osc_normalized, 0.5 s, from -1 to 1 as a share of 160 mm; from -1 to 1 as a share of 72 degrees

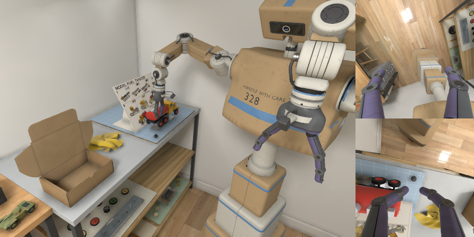R 199 -538 158, 5 2 -100, 86 50 5, 22, tips 0 -21 146, 0 18 146. L 364 188 378, 0 0 -100, 0 -100 0, 126, tips 0 75 146, 0 -74 147. Base. Camera 832 313 690, -60 -66 -46, -75 66 3

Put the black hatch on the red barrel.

[0.068, -0.066, -0.368, 0.002, 0.034, -0.436, 0.63, 0.000, 0.000, 0.000, 0.000, 0.019, 0.007, 0.001, -0.001, 0.000, 0.000, 0.000, 0.000, -1.00, 0.000, 0.000, 0.000, 0.000, 0.000, 0.000, 0.000, 0.000, 0.000]
